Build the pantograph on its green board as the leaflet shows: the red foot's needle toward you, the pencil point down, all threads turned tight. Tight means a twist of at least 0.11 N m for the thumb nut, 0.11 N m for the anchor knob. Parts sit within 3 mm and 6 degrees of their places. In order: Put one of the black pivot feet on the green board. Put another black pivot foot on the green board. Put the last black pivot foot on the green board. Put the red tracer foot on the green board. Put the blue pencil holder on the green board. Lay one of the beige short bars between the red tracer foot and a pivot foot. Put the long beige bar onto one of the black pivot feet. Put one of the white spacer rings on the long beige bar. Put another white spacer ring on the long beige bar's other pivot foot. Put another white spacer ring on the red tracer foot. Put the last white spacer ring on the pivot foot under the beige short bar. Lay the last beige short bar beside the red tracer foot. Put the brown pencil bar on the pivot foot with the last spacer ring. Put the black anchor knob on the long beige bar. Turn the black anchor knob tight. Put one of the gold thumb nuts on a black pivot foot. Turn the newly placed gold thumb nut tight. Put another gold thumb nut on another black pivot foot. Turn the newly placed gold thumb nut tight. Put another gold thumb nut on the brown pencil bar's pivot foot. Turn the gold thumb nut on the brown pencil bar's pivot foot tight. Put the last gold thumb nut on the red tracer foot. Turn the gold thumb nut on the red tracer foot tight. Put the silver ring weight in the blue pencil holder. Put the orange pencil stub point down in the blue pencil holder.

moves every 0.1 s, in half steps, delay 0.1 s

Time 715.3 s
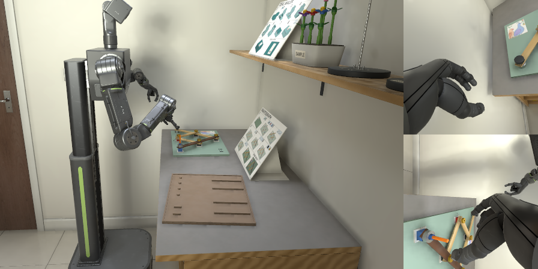C518 R466622664545580539433502574047t513498603i512581604m505537562r492534555l482533550e427614575 L424611775500600500422500437032t513483605i520439606m505439606r492466555l482467550e337583733

hold
hold
hold
hold
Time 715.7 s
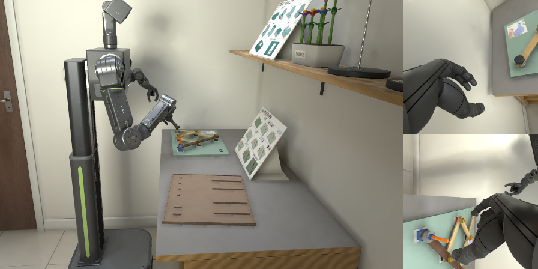C518 R466622664545580539433502574047t513498603i512581604m505537562r492534555l482533550e427614575 L424611775500600500422501437032t513483605i520439606m505439606r492466555l482467550e337583733

done
